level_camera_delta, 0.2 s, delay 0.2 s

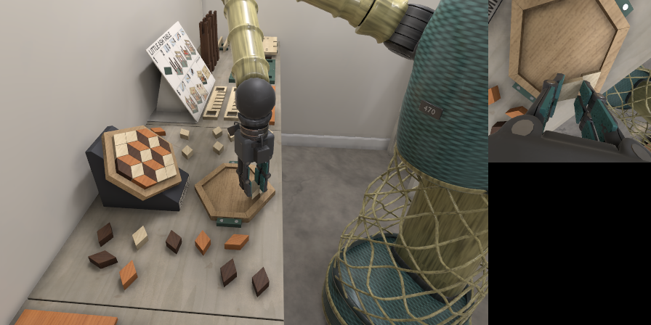R 25 522 639, 0 100 -1, 91 0 42, 30. Base. Camera 584, 0 58 81, 100 0 0

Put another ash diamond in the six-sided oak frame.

R500509500500500500491 B500500500
